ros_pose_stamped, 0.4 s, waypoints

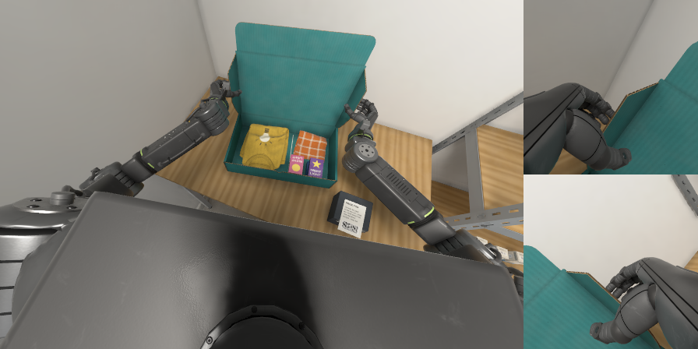R 594 -207 1066, 87 49 -9, 49 -87 -1, 42, tips 12 12 104, 17 67 105, 3 67 105, -11 67 102, -23 69 92. L 596 198 1066, 79 -45 -41, -50 -87 1, 42, tips 12 -12 104, 17 -66 105, 4 -67 105, -10 -67 103, -23 -69 92. Base. Camera 112 11 1490, 40 7 -91, 18 -98 0
right_pose: {position: {x: 0.5939, y: -0.2071, z: 1.0658}, orientation: {x: -0.714, y: -0.185, z: -0.652, w: 0.175}}
right_gripper: {position: 0.0421}
right_thumb: {thumb_x: 0.0123, thumb_y: 0.0120, thumb_z: 0.1045}
right_index: {index_x: 0.0174, index_y: 0.0666, index_z: 0.1048}
right_middle: {middle_x: 0.0035, middle_y: 0.0668, middle_z: 0.1054}
right_ring: {ring_x: -0.0109, ring_y: 0.0670, ring_z: 0.1018}
right_little: {little_x: -0.0226, little_y: 0.0689, little_z: 0.0915}
left_pose: {position: {x: 0.5961, y: 0.1983, z: 1.0663}, orientation: {x: 0.813, y: -0.214, z: 0.522, w: 0.142}}
left_gripper: {position: 0.0419}
left_thumb: {thumb_x: 0.0123, thumb_y: -0.0120, thumb_z: 0.1041}
left_index: {index_x: 0.0171, index_y: -0.0662, index_z: 0.1049}
left_middle: {middle_x: 0.0035, middle_y: -0.0667, middle_z: 0.1055}
left_ring: {ring_x: -0.0104, ring_y: -0.0666, ring_z: 0.1025}
left_little: {little_x: -0.0231, little_y: -0.0690, little_z: 0.0918}
base: {forward: 0.0000, left: 0.0000, turn_left: 0.000}

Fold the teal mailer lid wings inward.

right_pose: {position: {x: 0.5962, y: -0.2268, z: 1.0690}, orientation: {x: -0.701, y: -0.249, z: -0.625, w: 0.235}}
right_gripper: {position: 0.0477}
right_thumb: {thumb_x: 0.0127, thumb_y: 0.0090, thumb_z: 0.1045}
right_index: {index_x: 0.0184, index_y: 0.0696, index_z: 0.1048}
right_middle: {middle_x: 0.0035, middle_y: 0.0697, middle_z: 0.1054}
right_ring: {ring_x: -0.0109, ring_y: 0.0700, ring_z: 0.1018}
right_little: {little_x: -0.0226, little_y: 0.0727, little_z: 0.0915}
left_pose: {position: {x: 0.6012, y: 0.2145, z: 1.0695}, orientation: {x: 0.777, y: -0.276, z: 0.526, w: 0.208}}
left_gripper: {position: 0.0481}
left_thumb: {thumb_x: 0.0127, thumb_y: -0.0087, thumb_z: 0.1044}
left_index: {index_x: 0.0171, index_y: -0.0693, index_z: 0.1059}
left_middle: {middle_x: 0.0035, middle_y: -0.0705, middle_z: 0.1055}
left_ring: {ring_x: -0.0104, ring_y: -0.0696, ring_z: 0.1025}
left_little: {little_x: -0.0231, little_y: -0.0721, little_z: 0.0918}
base: {forward: -0.0002, left: 0.0001, turn_left: 0.000}
